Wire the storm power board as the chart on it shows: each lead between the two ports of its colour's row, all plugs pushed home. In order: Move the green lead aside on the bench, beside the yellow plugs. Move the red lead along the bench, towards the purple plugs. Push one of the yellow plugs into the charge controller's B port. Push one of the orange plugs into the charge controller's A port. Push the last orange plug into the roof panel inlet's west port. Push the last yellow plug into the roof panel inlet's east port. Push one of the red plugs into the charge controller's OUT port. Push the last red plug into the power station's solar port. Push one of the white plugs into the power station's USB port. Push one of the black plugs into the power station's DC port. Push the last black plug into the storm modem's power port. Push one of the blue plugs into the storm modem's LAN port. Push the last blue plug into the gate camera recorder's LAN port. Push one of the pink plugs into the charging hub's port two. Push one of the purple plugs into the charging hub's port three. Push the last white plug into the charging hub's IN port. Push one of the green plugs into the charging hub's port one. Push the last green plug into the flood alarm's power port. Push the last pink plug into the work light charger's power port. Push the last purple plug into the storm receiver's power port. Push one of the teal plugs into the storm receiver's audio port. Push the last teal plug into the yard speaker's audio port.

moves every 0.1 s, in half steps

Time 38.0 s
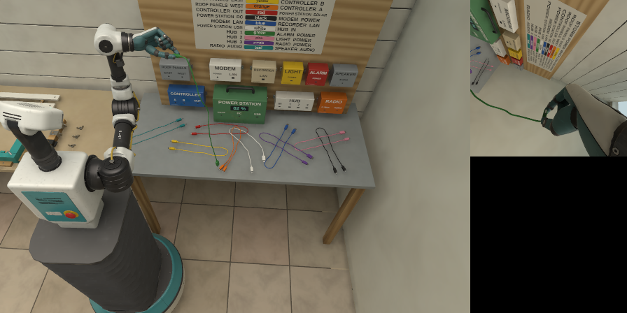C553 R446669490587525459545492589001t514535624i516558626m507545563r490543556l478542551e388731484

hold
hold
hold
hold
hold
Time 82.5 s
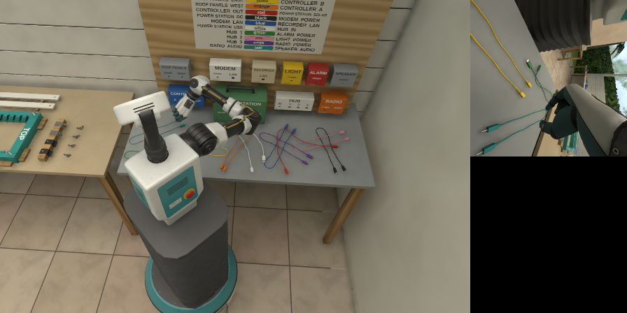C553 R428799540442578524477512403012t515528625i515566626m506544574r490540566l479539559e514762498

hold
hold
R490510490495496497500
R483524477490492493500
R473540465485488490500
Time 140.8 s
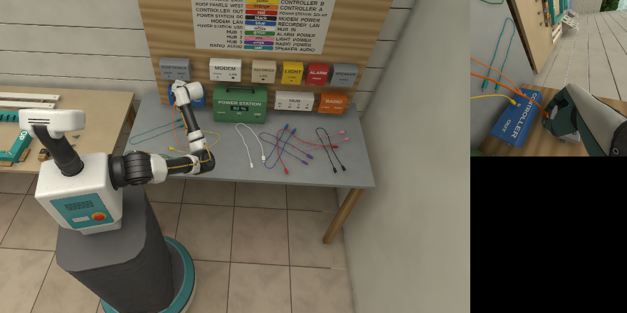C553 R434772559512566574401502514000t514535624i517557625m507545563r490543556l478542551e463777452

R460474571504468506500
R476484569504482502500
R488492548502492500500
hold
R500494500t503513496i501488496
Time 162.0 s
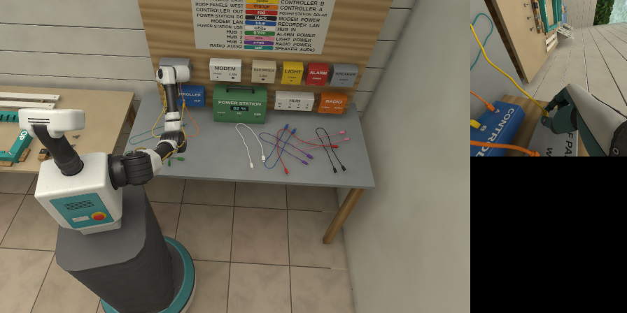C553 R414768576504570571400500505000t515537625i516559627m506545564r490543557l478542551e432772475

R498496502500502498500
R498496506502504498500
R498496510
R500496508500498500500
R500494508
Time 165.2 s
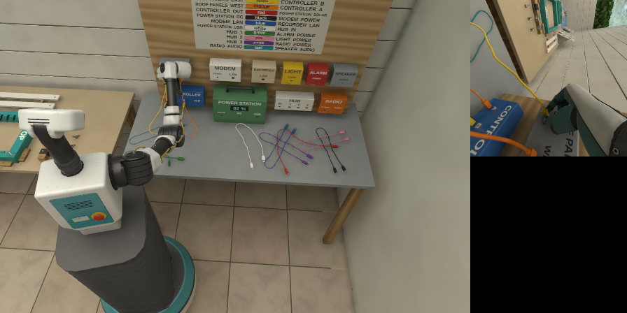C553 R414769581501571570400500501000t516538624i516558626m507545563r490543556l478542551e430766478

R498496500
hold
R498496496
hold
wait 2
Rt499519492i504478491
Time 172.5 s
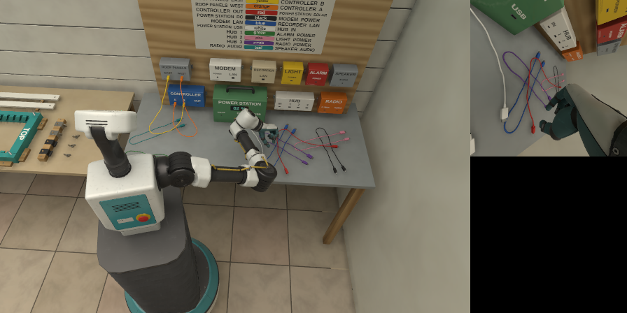C553 R547806502532585459573506568012t515528624i515566626m507543574r490541566l479539560e526760424

R580528433504560494500
R578528431506560494500
R576528431506556494500
R566530438506548492500
R552534450506538492500
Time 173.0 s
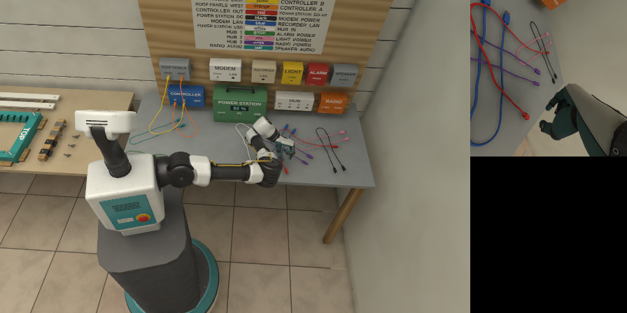C553 R564813487516586452595499531012t515528624i515566626m507543574r490541566l479539560e530750423

R525538469504522496500
R506534486
R494520496
hold
R498496500
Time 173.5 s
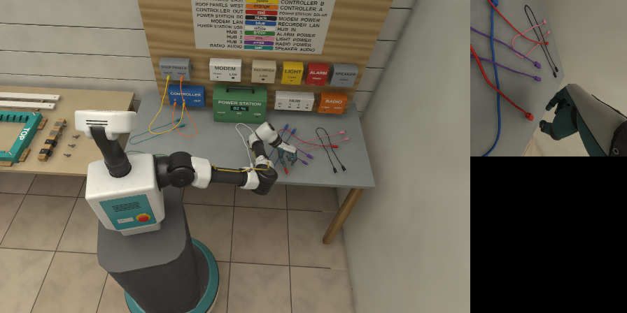C553 R567821483513587452598497521012t515528624i515566626m507543574r490541566l479539560e526761421

hold
hold
hold
R494502498498488496500t500499500i500501500
R492508496496474494500
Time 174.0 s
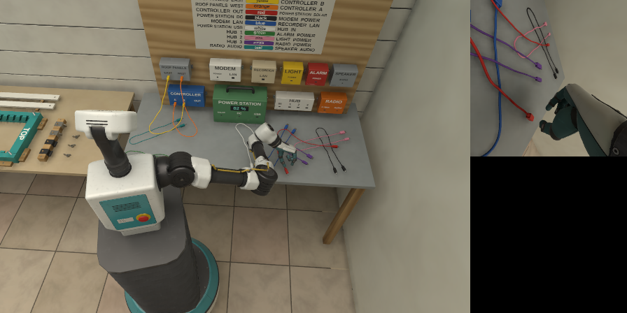C553 R567821483517586452596496527012t515527624i515566626m507544574r490541566l479539560e526761421

R490512494494464492500
R490512494494464494500
R490512494494464494500
R490510496496466494500
R492506496498478496500
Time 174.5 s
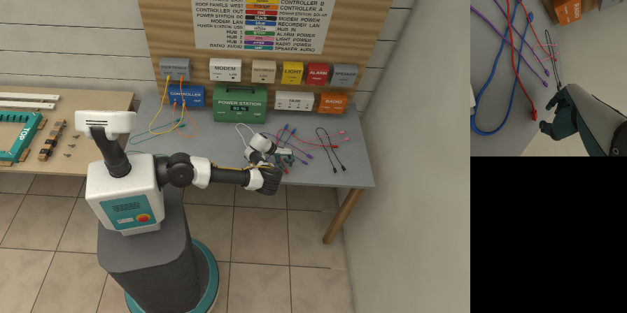C553 R566825482536582456584493554013t515527624i515567626m507544574r490541566l479539560e530753416

hold
hold
hold
hold
R502502498504498506500e513438526
R500506498504498508500e515412542
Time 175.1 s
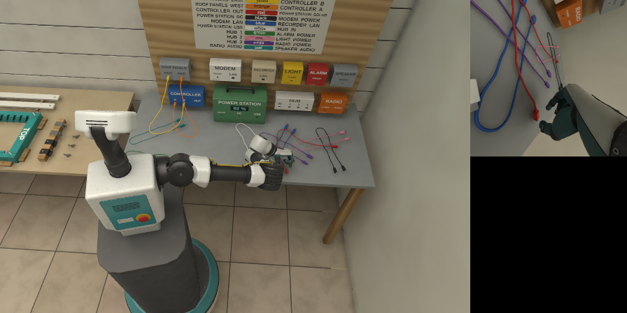C553 R566826482535584458583494556013t515527624i515567626m507544574r490541566l479539560e532748417

R496504498502498506500
hold
hold
hold
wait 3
R500492500
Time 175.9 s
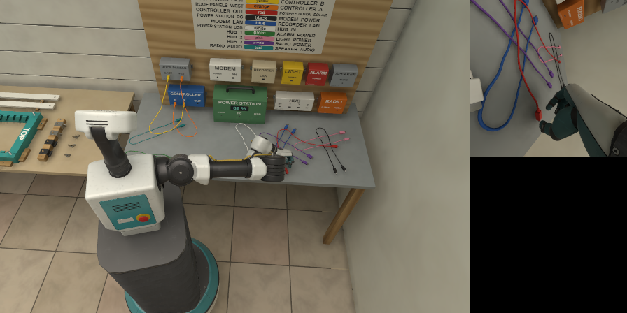C553 R566827482533584458583495556013t515527624i515567626m507544574r490541566l479539560e533740421

R506488500500502498500
R512482502500504496500e498516492
R518476501500506492500e495534484
R520476499500508492500e491546480
R520476497500510492500
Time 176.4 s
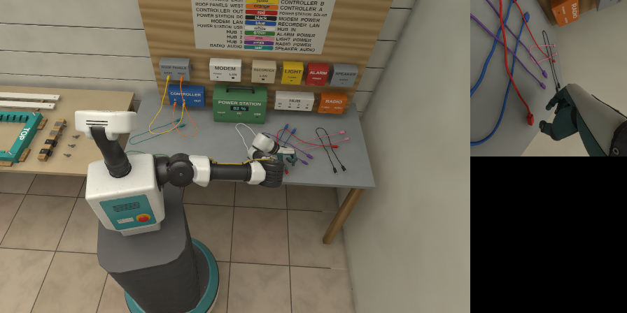C553 R570824483535583456585492552013t515527624i515567626m507544574r490541566l479539560e532745419

R514478496498512492500
R506484496494512494500
R498492496492514496500
R490496496492514500500
R482500499492512502500
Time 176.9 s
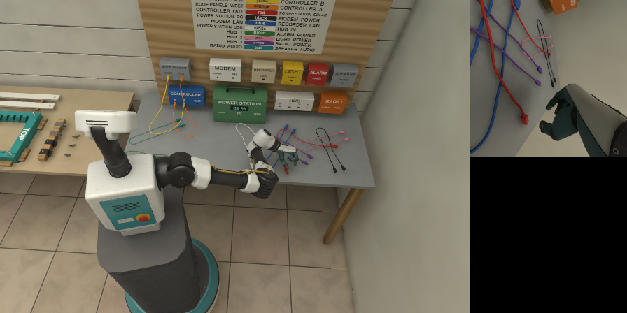C553 R570822482531580448590492542013t515527624i515567626m507544574r490541566l479539560e526761417

R480500501492508502500
R478502503492508502500
R480500503494506502500
R486498500496504502500
hold
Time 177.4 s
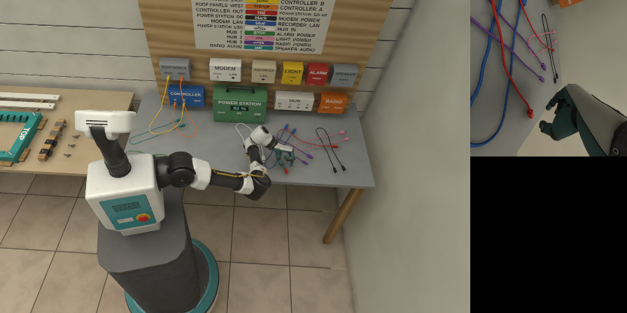C553 R566822482527578443592496538013t515527624i515567626m507544574r490541566l479539560e521771421

hold
hold
R500498498512498504500
R502498496522498509500
R502496494526498511500
R496498496518500509500
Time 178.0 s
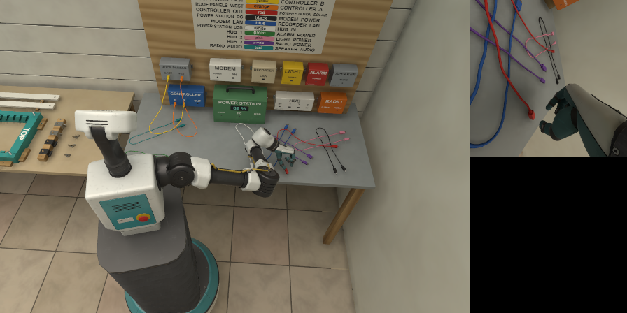C553 R567823482524583450592496539013t515527624i515567626m507544574r490541566l479539560e529755418

R496500500510500506500
R502506500502502500500
R500514500494502496500
R492526500486502496500
R490526502480500493500
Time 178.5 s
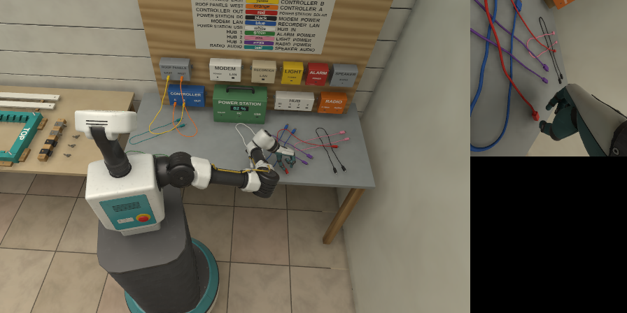C553 R567826482523585452593497538013t515527624i515567626m507544574r490541566l479539560e526763417

R492528502480500491500
R492530502482500493500
R494524500
R496516500
hold
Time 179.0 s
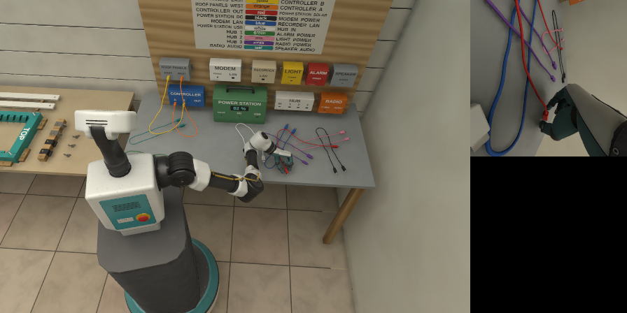C553 R566832483526578443592497538013t515527624i515567626m507544574r490541566l479539560e513780422

R498500498500500498500
Rt501501500
Rt500505500i500494500
hold
Ri501494500
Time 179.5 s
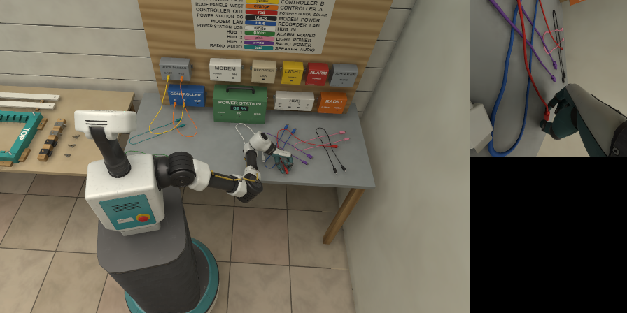C553 R566833482526577443592497538008t514530624i515563626m507544574r490541566l479539560e513780423

Rt501504500i501494500
Rt502504500i501494500
Rt501504500i501493499
Rt501504500i501492499
Rt501503499i501495498
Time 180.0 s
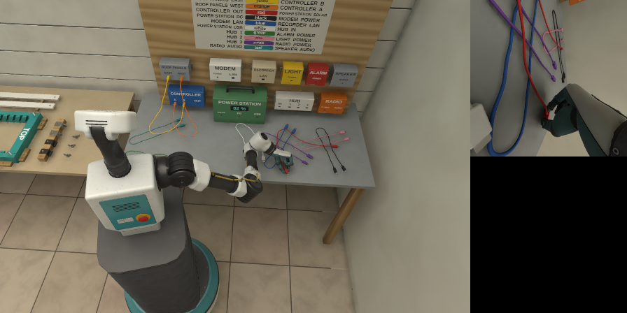C553 R566833482527577443592496538002t514533625i516557626m507544574r490541566l479539560e513780423

Rt502509497i502489496m500500498r500500498l500501498
Rt502515494i503484493m500500497r500500497l501500497
Rt502517494i503482493m500500497l501500497
Rm500500497r500500497l501501497
Rm500500497r500500497l501500497
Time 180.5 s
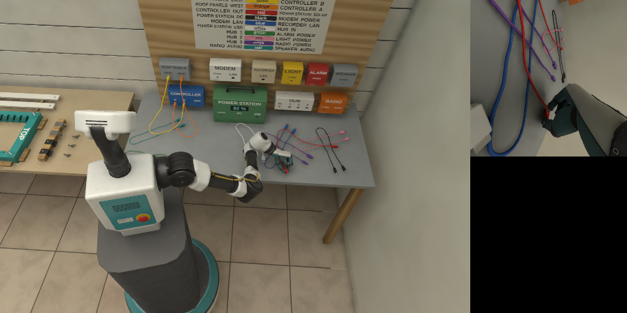C553 R566833482527577443592496538000t514535624i516556626m507544570r490540563l479539556e513780423

Rm500500497r500500497l500500498
Rm500500497r500500497l500500498
hold
R498494498m500500497r500501497l500501498
R498488498
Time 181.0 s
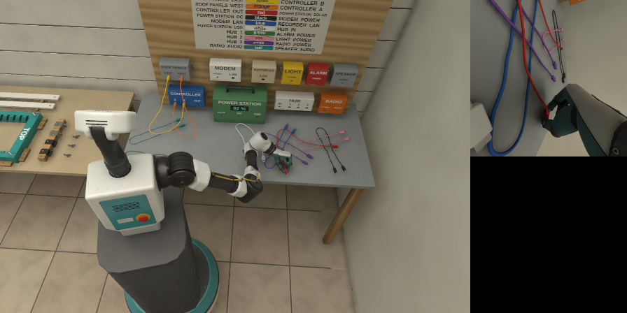C553 R566833482526578443592497538000t514535624i516556626m507544566r490541558l479540553e513780422

R500480498t503515495i503484494m500500497r500501498l500501498
R502472494t502510497i501490496m500501498r499501498
R504468488t502507498i501492497l500501499
R505464482r499501499
R505466482r500501500
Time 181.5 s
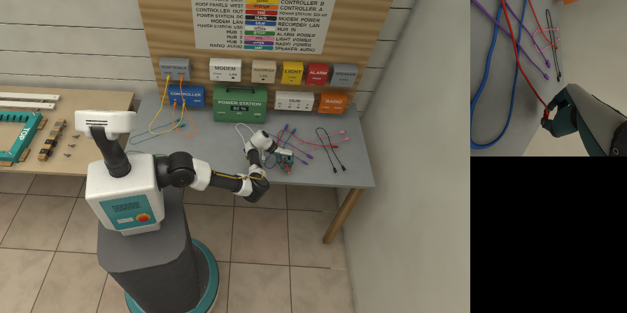C553 R567827480527578443592496538001t515534624i516556626m507545563r490542556l478541551e519773419

R502478488
hold
hold
hold
hold
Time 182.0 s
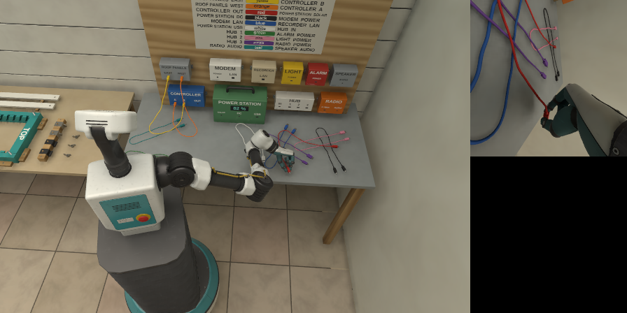C553 R567825479527578443592496538001t515534624i516556626m507545563r490543557l478541551e522769418

R496488510502500500500
R495478520506502500500
R491468532510504500500
R489462540512504500500
R490458546514504500500
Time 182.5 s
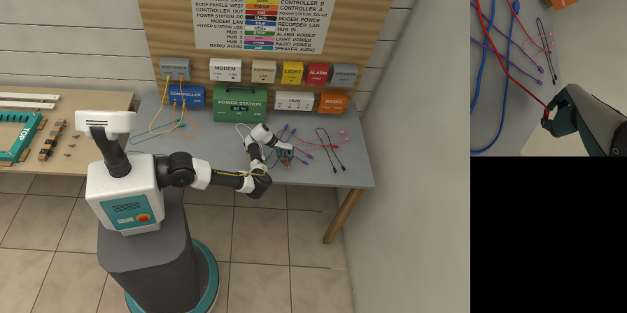C553 R566820485525581447593494536001t515534624i516556626m507545563r490543557l478541551e521769422

R494456546516504499500
R498454546518504499500
R500448550520504497500
R500438558522504499500
R500428564526506499500
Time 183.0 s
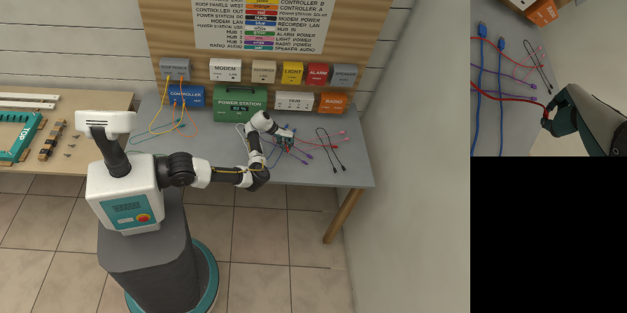C553 R566807500524589461594488530001t515534624i516556626m507545563r490543557l478541551e519769429

R500414570530508499500
R502408572532508499500
R508400568534508499500
R514394562534508499500
R524390551534510499500
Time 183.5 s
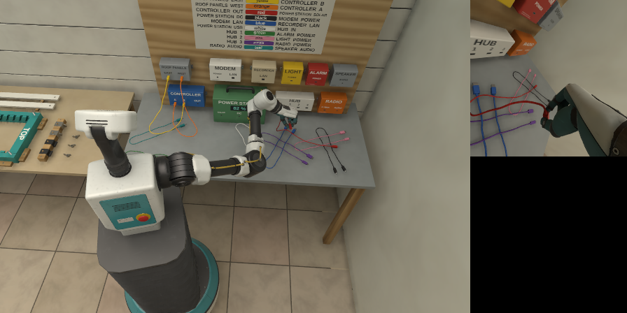C553 R568784518522596486596481519001t515534624i516556626m507545563r490543557l478541551e516765443

R530388545534510499500
R533388539534508497500t500509497
R535386537536508495500t500508498i501492498
R539386533538508495500t500510497i501491497
R543386527538508495500t501509498
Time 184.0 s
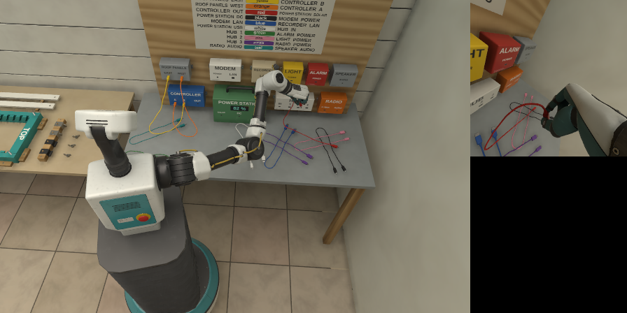C553 R577759529524597510597476506001t514534624i516556626m507545563r490543557l478541551e513756455

R549386516536508495500t502510497i502489496
R552388506536508495500t502512497i502488496
R556388498536508493500t502514495i502486495r500501499
R560390492536508491500t502516495i502485494
R564390488538508489500t502517494i503483493
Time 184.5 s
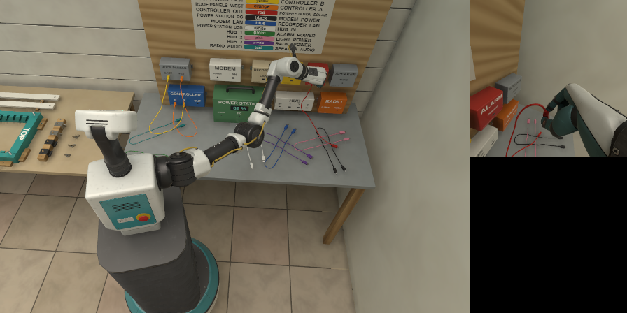C553 R593729532530587540595472490001t514535624i516556626m507545563r490543556l478541551e512742462

R564392486540506489500
R561390482542506487500
R557390480540504485500t503517494
R549390476540504485500
R537392473538504485500
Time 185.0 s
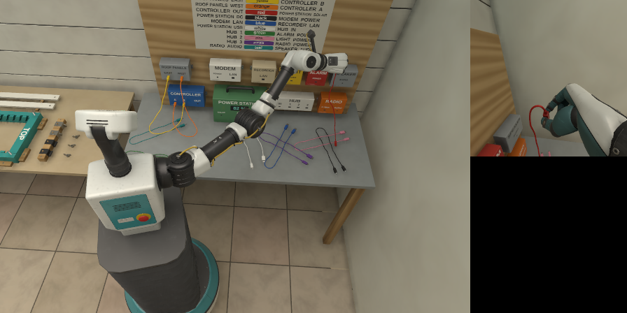C553 R608702529540565564591468476001t514535624i516556626m507545563r490543556l478541551e513727464

R521396471534506487500
R507400474530506489500t502514495i502486494
R487410478522506491500t502513496i502488495
R473422481516508493500t502507498i501493498m500500499
R465426481512510496500
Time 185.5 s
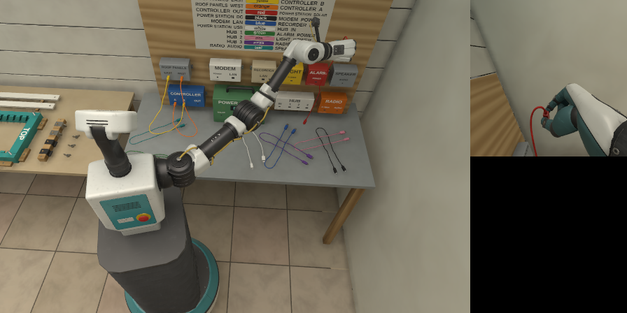C553 R609681524548549573588467465001t514534624i516556626m507545563r490543556l478541551e511718465

R459428481512510496500m499500500
R453426478512510496500i501491497m500500501
R443424476512510494500
R427426472510512496500
R409438473508514500500t501509497r500499500
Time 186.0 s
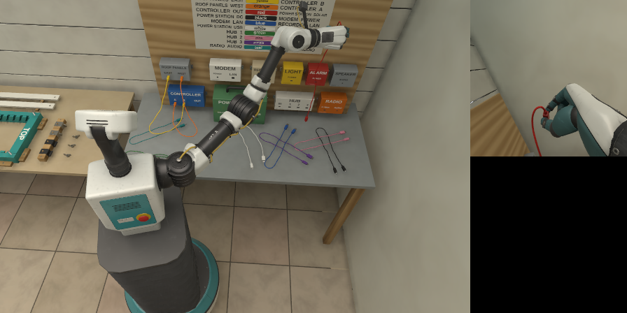C553 R595662519557540572582467453001t515534624i516556626m507545563r490543556l478541551e506715470

R387458476504516506500t502511497i502490497
R371478480502516510500t502512496i502488496
R363494485500514512500t502514496i502486495m500500499r500501500
R365502485500510512500t502515495i502484494
R367506484500508510500t502517494i503483493
